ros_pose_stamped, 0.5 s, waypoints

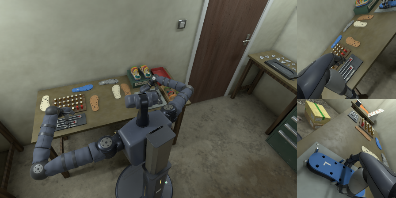R 508 -322 1, 1 1 -100, 32 95 1, 57, tips 15 10 124, 23 80 126, 6 82 125, -10 42 57, -22 42 52. L 460 331 168, 0 0 -100, -82 57 0, 96, tips 15 12 123, 21 -106 124, 4 -106 125, -13 -107 122, -28 -104 102. Base. Camera -463 356 1143, 57 -43 -70, -57 -82 4
right_pose: {position: {x: 0.5077, y: -0.3217, z: 0.0012}, orientation: {x: 0.163, y: 0.987, z: 0.005, w: 0.003}}
right_gripper: {position: 0.0566}
right_thumb: {thumb_x: 0.0150, thumb_y: 0.0099, thumb_z: 0.1242}
right_index: {index_x: 0.0233, index_y: 0.0804, index_z: 0.1257}
right_middle: {middle_x: 0.0060, middle_y: 0.0825, middle_z: 0.1252}
right_ring: {ring_x: -0.0104, ring_y: 0.0421, ring_z: 0.0574}
right_little: {little_x: -0.0218, little_y: 0.0416, little_z: 0.0522}
left_pose: {position: {x: 0.4601, y: 0.3308, z: 0.1679}, orientation: {x: -0.462, y: 0.887, z: 0.001, w: 0.001}}
left_gripper: {position: 0.0960}
left_thumb: {thumb_x: 0.0151, thumb_y: 0.0120, thumb_z: 0.1231}
left_index: {index_x: 0.0211, index_y: -0.1057, index_z: 0.1242}
left_middle: {middle_x: 0.0040, middle_y: -0.1062, middle_z: 0.1253}
left_ring: {ring_x: -0.0125, ring_y: -0.1069, ring_z: 0.1216}
left_little: {little_x: -0.0281, little_y: -0.1044, little_z: 0.1022}
base: {forward: 0.0000, left: 0.0000, turn_left: 0.000}

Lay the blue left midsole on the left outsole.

right_pose: {position: {x: 0.5072, y: -0.3222, z: 0.0013}, orientation: {x: 0.157, y: 0.988, z: 0.005, w: 0.002}}
right_gripper: {position: 0.0634}
right_thumb: {thumb_x: 0.0149, thumb_y: 0.0060, thumb_z: 0.1242}
right_index: {index_x: 0.0233, index_y: 0.0844, index_z: 0.1256}
right_middle: {middle_x: 0.0061, middle_y: 0.0867, middle_z: 0.1253}
right_ring: {ring_x: -0.0106, ring_y: 0.0422, ring_z: 0.0571}
right_little: {little_x: -0.0215, little_y: 0.0417, little_z: 0.0523}
left_pose: {position: {x: 0.4601, y: 0.3310, z: 0.1678}, orientation: {x: -0.462, y: 0.887, z: 0.001, w: 0.001}}
